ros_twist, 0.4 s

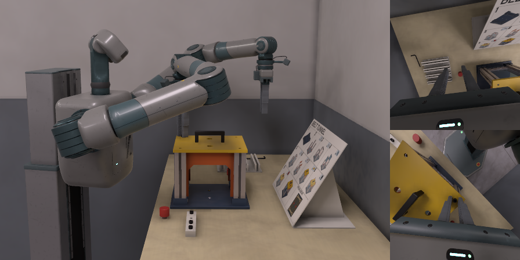R 285 207 217, 0 0 -100, -74 67 0, 20. L 564 450 278, 0 0 -100, 21 -98 0, 42. Base. Camera 720 -1487 580, -22 96 -20, 97 22 0

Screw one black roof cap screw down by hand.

right_twist: {linear: {x: -0.001, y: -0.001, z: -0.001}, angular: {x: -0.01, y: -0.02, z: -1.49}}
right_gripper: {position: 0.000}
left_twist: {linear: {x: 0.000, y: 0.000, z: 0.000}, angular: {x: 0.00, y: 0.00, z: 0.00}}
left_gripper: {position: 0.042}
cmd_vel: {linear: {x: 0.000, y: 0.000}, angular: {z: 0.000}}
